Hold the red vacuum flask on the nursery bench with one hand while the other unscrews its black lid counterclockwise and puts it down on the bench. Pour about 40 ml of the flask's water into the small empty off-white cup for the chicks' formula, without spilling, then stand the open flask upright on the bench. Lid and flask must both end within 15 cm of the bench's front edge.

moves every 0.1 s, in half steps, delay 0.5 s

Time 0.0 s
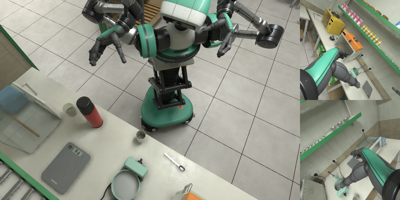C561 R460622362506547412400503495096t515488623i521606624m504606625r487607622l472604602e428637457 L556621384422529445441493580096t515512623i521394624m504394625r487393622l472396602e649653429

hold
Re493506488
Re484518468
Re479524455
R499500498e482524451
Rt500502501i500498501m500498500r500498500l500498501e483524455 Lt500498501i500502501m500503500r500503500l500502501
R498502501497496499500t500508502i500496501e483532464 L500504494t500490503i500505502
R496506500496490500500t500502501i500498501m500498500e480542472 L497510488499502498500t500498501i500502501
R489512500495484498500t500499500 L494518476501506497500
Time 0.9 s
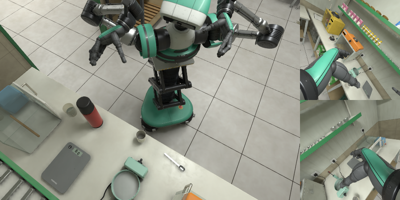C561 R460622362506547412400503495096t515488623i521606624m504606625r487607622l472604602e425641451 L556621384422529445441493580096t515512623i521394624m504394625r487393622l472396602e649653429

R485516500492478497500i500501500 L491526467500506496500
R488518496490474498500 L490530461500506496500
R497516493491472499500e501624383 L489530459502508495500
R495518493490470498500 L490532454502508495500
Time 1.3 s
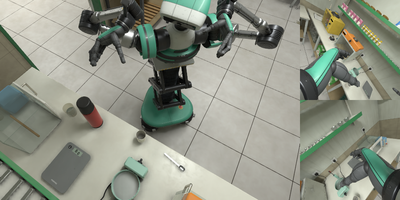C561 R460623362509546412400503491096t515493624i521602625m504605625r488605622l472602603e421648443 L556623382422530445441494581094t515506625i521398626m504397625r488396622l472398603e649653428

R482526494491470495500e525622429 L491538452500508496500
R476528495491470495500e525606466 L491538452500508496500
R478524498490468496500e528596478 L487538453501508493500
R480524500488466496500e532588484 L487538453501508493500
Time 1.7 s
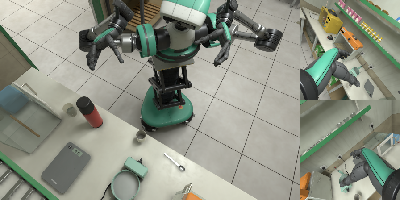C561 R458626362527540412404504472096t515490624i521603625m504604625r488605622l472602603e418671425 L553629375420533450446495584096t515509624i521397625m504397625r487396622l472398603e649658426

R479528496488468496500e532580493 L488538451500508494500
R472530501489472494500e535578496 L490540450500508496500
R458538509488476492500e537576506 L490540450502508495500
R441544520487480490500e543576510 L488536451501510493500
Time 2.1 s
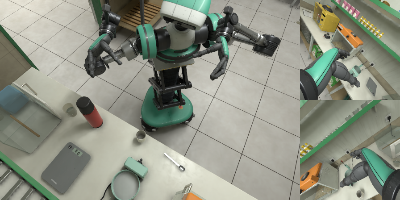C561 R455632361552531420416503446096t515490624i521603625m504604625r488605622l472602603e424695413 L550639363418538456452497588096t515509624i521397625m504397625r487396622l472398603e648664423

R426552531486484486500e549570503 L486538452501510493500
R417556535488486486500 L486538452500508496500
R414560534488488486500 L488540451500508496500
R415562531488492488500 L490536450500508494500
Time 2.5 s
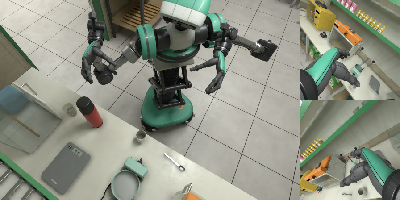C561 R449638361567522429427501432096t515490624i521603625m504604625r488605622l472602603e432713413 L548646354417541461457498590096t515509624i521397625m504397625r487396622l472398603e646669420

R417564528492498490500 L488540451501508493500
R418568526495504493500e512526528 L489538453502508495500
R420572521498510496500e504534561 L489538453502508495500
R423574517500514500500e501536575 L490536454500508496500
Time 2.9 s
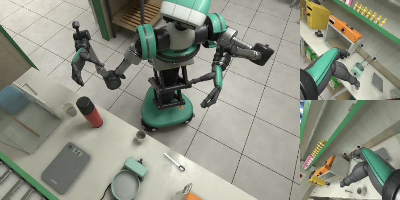C561 R429651370576505436436500423096t515490624i521603625m504604625r488605622l472602603e442726413 L545656342417546469464499593096t515509624i521397625m504397625r487396622l472398603e643673417

R424574516501514502500e507526553 L490532461500506496500
R438578513500516500500 L492524471500504496500
R459584506500516500500 L496514480
R487592499500514500500 L500510489500502500500
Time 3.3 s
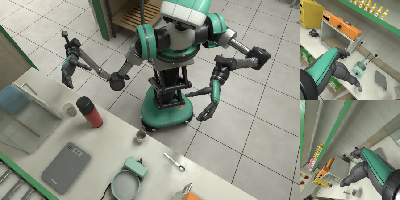C561 R413665374575500434434500425096t515490624i521603625m504604625r488605622l472602603e446733419 L542664332417550474470499595096t515509624i521397625m504397625r487396622l472398603e639676413

R508596494500514500500 L500502496
R520594492500514500500
R525584492500512500500
R521564493500510500500
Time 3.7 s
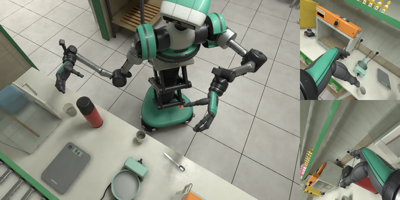C561 R400682376567500425425500433096t515490624i521603625m504604625r487605622l472602603e450739427 L540670326418552477474500596096t515509624i521397625m504397625r487396622l472398603e635678411

R513542495500506500500
R506522498
R502508499
hold
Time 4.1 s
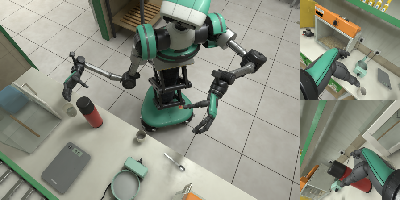C561 R402703375559500419419500441096t515490624i521603625m504604625r488605622l472602603e467747428 L540670325417552478474500597096t515509624i521397625m504397625r487396622l472398603e635678410

hold
R506504489
R515510474
R526520454
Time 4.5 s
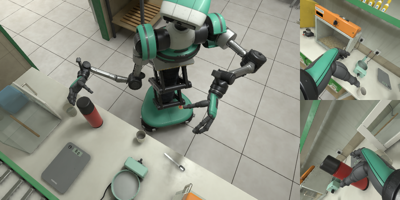C561 R404709374556500417417500444096t515490624i521603625m504604625r487605622l472602603e473748429 L540670325417552478474500597096t515509624i521397625m504397625r487396622l472398603e635678410

R535526438
R539526434e547500474
R539520438
R536516446
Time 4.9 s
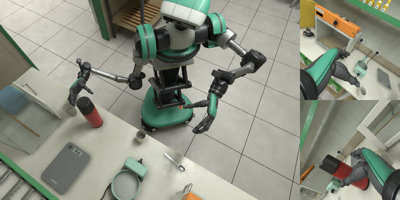C561 R405710371556500417417500444096t515490624i521603625m504604625r487605622l472602603e475748428 L540670325417552478474500597096t515509624i521397625m504397625r487396622l472398603e635678410

R531510455
R521506467
R513504479e511502506
R507502491e505502511
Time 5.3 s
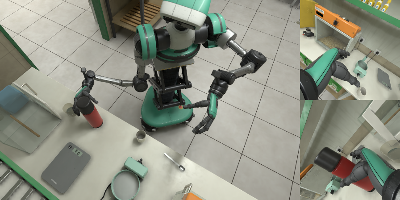C561 R415716356556500417417500444096t515490624i521603625m504604625r487605622l472602603e484749423 L540670325417552478474500597096t515509624i521397625m504397625r487396622l472398603e635678410

Re502502506
hold
R500500500
Rt500505501i500498500m500497500r500497500
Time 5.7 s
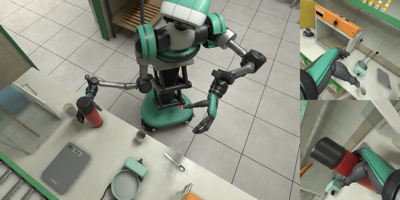C561 R419717349556500417417500444096t515490624i521603625m504604625r487605622l472602603e489748422 L540670325417552478474500597096t515509624i521397625m504397625r487396622l472398603e635678410

Rt500507501i500496500m500495500r500495500l500499501
Ri500495500m500495500r500495500
Rt500504500i500495500m500495500r500495500
Rt500504500i500495500m500495500r500495500l500497501
Rt500504500i500495500m500495500r500495500l500497502
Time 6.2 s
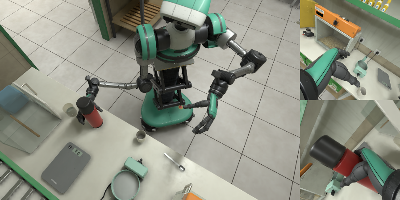C561 R419718349556500417417500444095t515492624i521601625m504603625r488603622l472602603e489748423 L540670325417552478474500597096t515509624i521397625m504397625r487396622l472398603e635678410

Rt500504500i500495500m500495500r500495500l500498501
Rt500499500i500495500m500495500r500495500l500501500
Ri500495500m500495500r500495500l500499500
R500500500i500495500m500495500r500495500l500498501
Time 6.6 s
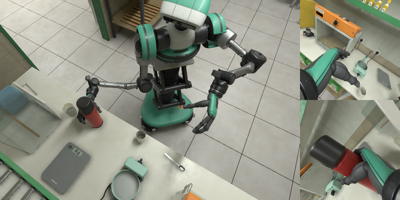C561 R419717349556500417417500444083t515498625i521595625m504597625r488597622l472600604e489748423 L540670325417552478474500597096t515509624i521397625m504397625r487396622l472398603e635678410

Ri500495500m500495500r500495500l501496502
Ri500495500m500495500r500495500l500499500
Ri500495500m500495500r500495500l500501500
Ri500495500m500495500r500495500
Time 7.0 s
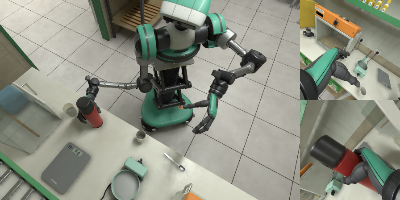C561 R419717349556500417417500444076t515499625i521589625m504590625r488591622l472599605e489748423 L540670325417552478474500597096t515509624i521397625m504397625r487396622l472398603e635678410

Ri500495500m500495500r500495500
Ri500495500m500495500r500495500
Ri500495500m500495500r500495500l500502499
Ri500501500m500495500r500499500
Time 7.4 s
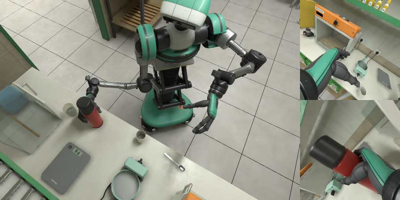C561 R419718349556500417417500444071t515498624i521583625m504584625r488585622l473595607e489748423 L540670325417552478474500597096t515509624i521397625m504397625r487396622l472398603e635678410

Rm500495500r500501500l500502499
Rm500495500l500503499
Rt500507501i500496500m500499500r500499500
Rt500524501i500488498m500495498r500497500l500501500
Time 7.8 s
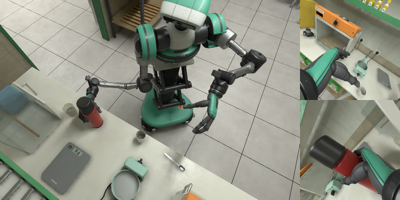C561 R419718349556500417417500444065t515497624i521577625m504577625r488579622l472598606e489748423 L540670325417552478474500597096t515509624i521397625m504397625r487396622l472398603e635678410

Rt501540497i500480496m500491497r500495499l500498501
Rt502542495i499479495m500488496r500494499
Rt502537496m500487496r500493499l500499500
Rt501533496i499478495r500492499l500499500
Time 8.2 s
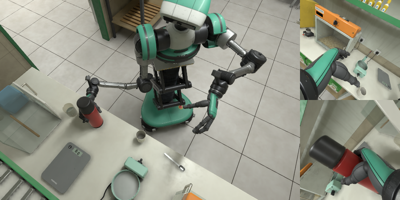C561 R419718349556500417417500444064t515497624i521579625m504575626r488580622l472600605e489748423 L540670325417552478474500597096t515509624i521397625m504397625r487396622l472398603e635678410

Rl500501500 L500500500
R500494500l500488504e496502506
R500486500e489504515
R506470498500498500500e482506518
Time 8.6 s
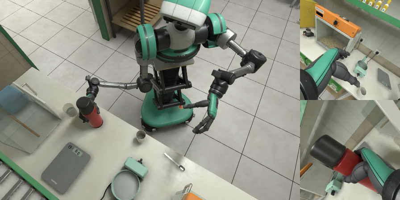C561 R419717349556500417417500444052t516509624i520577625m504575625r487579622l472598605e489748423 L541670325417552478474500597096t515509624i521397625m504397625r487396622l472398603e635678410

R514458496500494500500t501532496i501477495m501486495r501491499l500497501e480502508
R529448492500486500500
R543444484501480502500
R559446475501474502500
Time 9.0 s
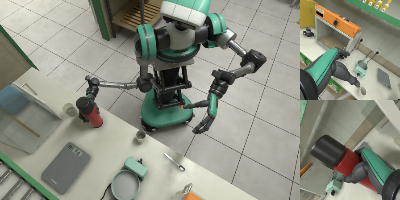C561 R419717349556500417417500444052t516509624i520577624m503575625r487579622l472590608e488749425 L540670325417552478474500597096t515509624i521397625m504397625r487396622l472398603e635678410

R569448473500468500500
R573450472500466500500
R575454471500466500500
R576460470500466500500t500533497r501491498l500499500
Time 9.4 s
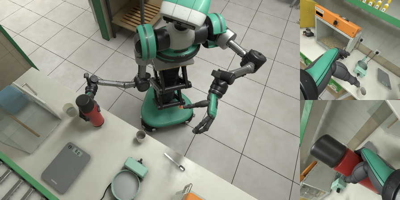C561 R425707347564500423423500436052t516508624i521576624m504574625r487578622l472589609e484749425 L540670325418552478474500597096t515509624i521397625m504397625r487396622l472398603e635678410

R580468469500466500500
R584478467500466500500e489492485
R588486467500466500500e473498507
R590492467501466502500e453500522
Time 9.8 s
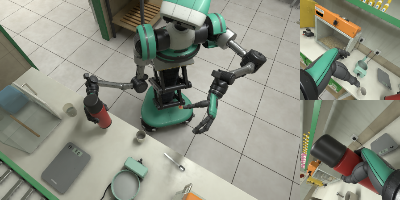C561 R441697341581500441441500419052t516508624i521576624m504574625r487578622l472589609e479747420 L540670325418552478474500597096t515509624i521397625m504397625r487396622l472398603e635678410

R589496465501466502500e459496511
R589496465500468500500e483490485
R591496464500468500500e503486466
R593496463500466500500
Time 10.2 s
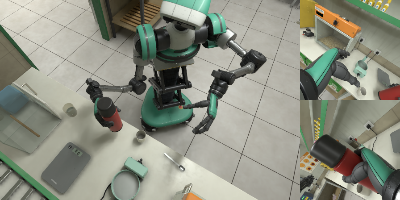C561 R461692334593500464464500407053t515508624i521576624m504574625r488578622l472589608e476745418 L540670325417552478474500597096t515509624i521397625m504397625r487396622l472398603e635678410

R593496463500466500500
R589498465498468501500 L496500500
R586502468498468501500 L490504498500502500500
R573514472500472500500 L482510494500506500500
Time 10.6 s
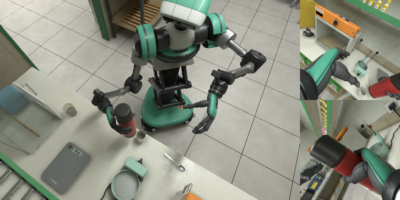C561 R481692327599500489489501401053t515508624i521576624m504574625r488578622l472589608e471743416 L540670325418552478474500597096t515509624i521397625m504397625r487396622l472398603e635678410

R557526476500476500500 L476514488500508500500
R539540484500480500500 L470518485500510500500
R523550493500486500500 L464522482500512500500
R510556498 L462524481500512500500
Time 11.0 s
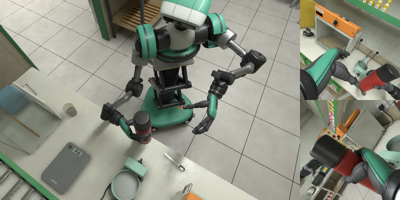C561 R503693320598500518518500402053t515508624i521576624m504574625r488578622l472589608e474738405 L539671324417552479475500597096t515509624i521397625m504397625r487396622l472398603e634678410

R503556501499498503500 L462522481500510500500
R499550503t501534496i500479496m501487496l499499500 L467520483498508501500
R498540501 L473516487498508501500
R501528502 L482510492500506500500
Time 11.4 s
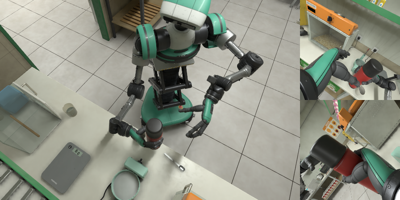C561 R510701317595499530530500405053t515508624i521576624m504574625r488578622l472589608e477736401 L533675321416552485482500598096t515509624i521397625m504397625r487396622l472398603e629680407

R501516502 L490504496500504500500
R501506502 L496502500
hold
hold
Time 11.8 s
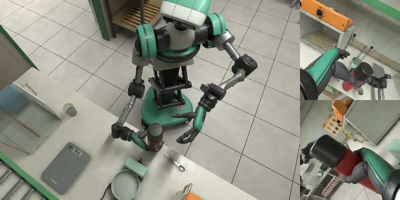C561 R510713317595500531531500405052t515508624i521576625m504574625r488578622l472589608e477738404 L525680318415552491490500599096t515509624i521397625m504397625r487396622l472398603e622682404

hold
hold
hold
R499494503 L502496504
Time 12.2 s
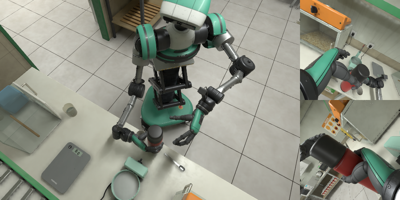C561 R510716317595500531531500405052t515508624i521576625m504574625r488578622l472589608e478738404 L524681317415552493492500600096t515509624i521397625m504397625r487396622l472398603e620682403

hold
R501494502
hold
R501496502
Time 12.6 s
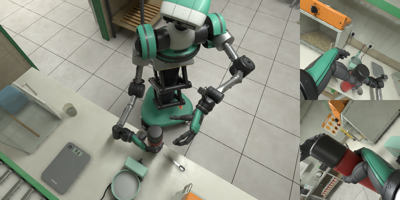C561 R510716317595500531531500405052t515508624i521576625m504574625r488578622l472589608e478738404 L524681317415552493491500600096t515509624i521397625m504397625r487396622l472398603e620682403

hold
R501498502 L492502501500504500500
R501500502 L483508501500512500500
R501504502 L469514498500520500500
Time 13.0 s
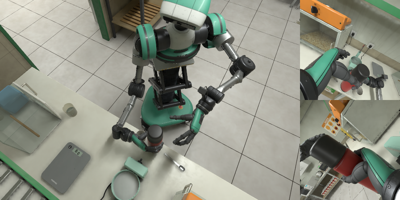C561 R510715317595500531531500405052t515508624i521576625m504574625r488578622l472589608e478738404 L524681317415552493491500600096t515509624i521397625m504397625r487396622l472398603e620682403

R499506503 L459520495500528500500
R498504501 L451522497500532500500
R500502500 L450524499498530501500
L450526504498528501500e438500491
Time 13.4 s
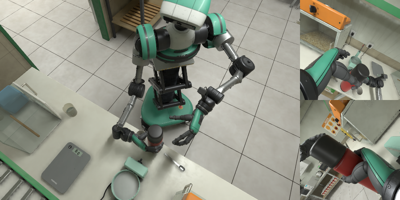C561 R510716317595500531531500405052t515508624i521576625m504574625r488578622l472589608e478739404 L522681317415552496496500600096t515509624i521397625m504397625r487396622l472398603e619682403

L453526507498524501500e445492493
L457524511499518498500e453492496
L462522512499514498500e458492498
R499496503t502533497i499479496m500487496l501500500 L471516508498512501500e465492499
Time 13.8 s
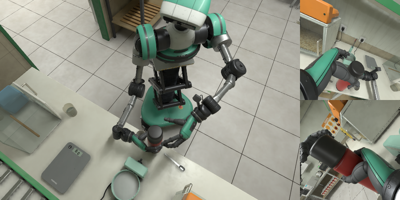C561 R510717317595500531531500405052t515508624i521576625m504574625r488578622l472589608e478739405 L512687317416552515518500598096t515509624i521397625m504397625r487396622l472398603e606685400

L481512506498508501500e477494501
hold
L499498503500500500500
hold
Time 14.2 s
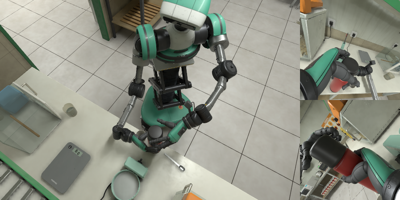C561 R510717317595500531531500405052t515508624i521576625m504574625r488578622l472589608e478739405 L503692319419552528532500595096t515509624i521397625m504397625r487396622l472398603e595684399

hold
Lt500496500i500503500m500503500r500503500
Lt500494500i500506500m500505500r500505500l500501501
Lm500505500r500505500
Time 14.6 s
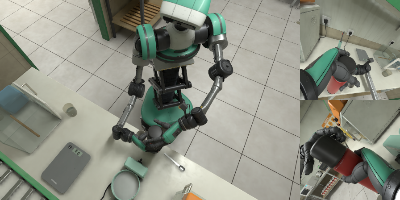C561 R510717317595500531531500405053t515508624i520576625m504574625r487578622l473589608e478739405 L500694319420552530536500593096t515509624i521397625m504397625r487396622l472398603e592683399

Lt500498501i500505500m500505500r500505500
Lt500503501i500506500m500505500r500505500l500503501
Rl499500500 Li500506500m500505500r500505500l500503502
Li500505500m500505500r500505500l500502501
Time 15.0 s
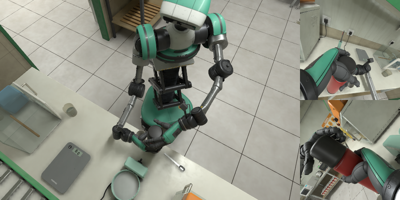C561 R510717317595500531531500405052t515508624i520576625m504574625r487578622l473589608e478739405 L500694320420552530536500593092t515507624i521401625m504399625r488399622l472398603e592683399

Li500506500m500505500r500505500l500499500
Li500506500m500505500r500505500l500501500
Li500506500m500505500r500500501l500502501
Li500505500m500505500r500499500l501504502
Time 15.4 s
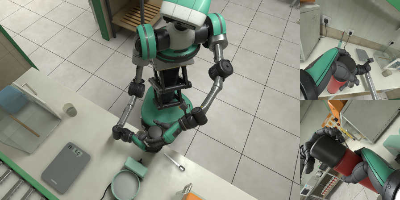C561 R510717317595500531531500405053t515508624i520576625m504574625r487578622l473589608e478739405 L500694319420552530536500593085t515507625i521408625m504406625r488405621l472401605e592683399

Li500506500m500505500l500505502
Lt500499500i500501500m499500500r500499500l500505502
Lt500488503i500504500m500502500r500501500l500509502
Lt500473503i500511499m500505499r500503500l500510501
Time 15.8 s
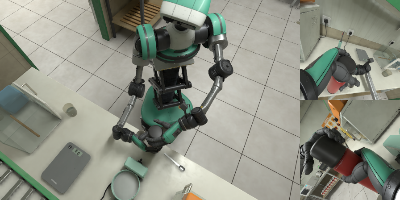C561 R510717317595500531531500405053t515508624i520576625m504574625r487578622l472590608e478739405 L500694319420552530536500593080t515509624i521415625m504412625r488409622l472404606e592683399

Lt501459500i499519497m500510498r500505500
Lt502461498i499520497m500511498r500506500l500504501
Lt501466496i499523496m500514498r500506500l501507501
Lt500470495
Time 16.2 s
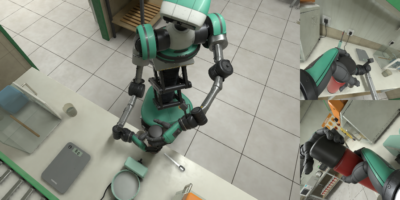C561 R510717317595500531531500405053t515508624i520576625m504574625r487578622l472590608e478739405 L500694319420552530536500593075t515506625i521418625m504414625r488407622l472410609e592683399

R500498500500502500500 L501498502502498499500t499471496
R500500500500504500500 L501500502502494499500r500506500l501507501
R498500501498508501500 L503500501502490499500e523494499
R498500501499512503500 L504500500501486497500
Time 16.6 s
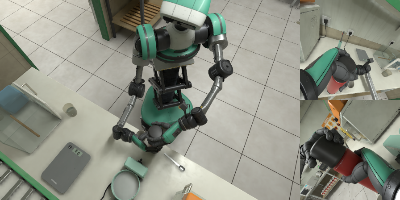C561 R510717317595500531531500405053t515508624i520576625m504574625r487578622l472590608e478739405 L500694319420552530536501593056t517489626i521421625m504415625r487411622l472412609e592683399

R499500498501516502500e492516527 L506500498501480497500e539482499
R497500497500522500500 L505502496502474499500i499519496r500506500l501508501
R494500496500530500500e493522544 L503502497502468499500
R493502494501534502500m500491497e487522553 L504502494501462497500t505471497r500505500
